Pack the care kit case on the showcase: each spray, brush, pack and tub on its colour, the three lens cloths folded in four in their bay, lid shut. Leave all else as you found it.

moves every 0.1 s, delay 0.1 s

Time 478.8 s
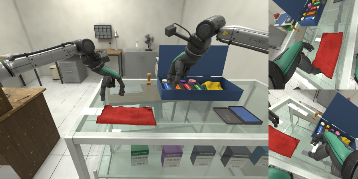C528 R541551362481597485499515599030t515524624i523569626m506569625r490540566l478539559e605519279 L477569366496599485427486433080t515501624i523406625m506405625r490459567l479461559e412529291 E500523

R521495488502500498500 L508504494502515498500
R521494488502500498500 L509503495502515498500
R521494488502500498500 L509503496502515498500
R521494488503500498500 L509503496502515498500
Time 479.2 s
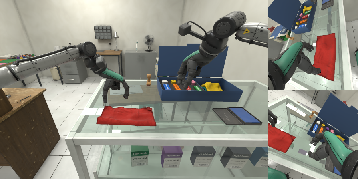C528 R550549357484598489500511599030t515524624i523569626m506569625r490540566l478539559e612521273 L481571364496599489414491450080t515501624i523406625m506405625r490459567l479461559e414532292 E500523

R521494488503499498500 L508503496503514499500
R520494488503499498500 L509503495503514499500
R520494488502500498500 L509502495502515498500
R521494488502500498500 L509503495502515498500
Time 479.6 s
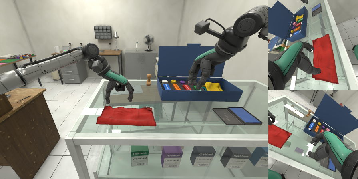C528 R558546353487599494500506600030t515524624i523569626m506569625r490540566l478539559e617523266 L485572363496600494405494469080t515501624i523406625m506405625r490459567l479461559e416535294 E500523

R521494488502500498500 L508503496502514498500
R519495489502500498500 L508502496502513499500
R516495490502500498500 L507502496502511499500
R513496492502499498500 L506502496501510499500
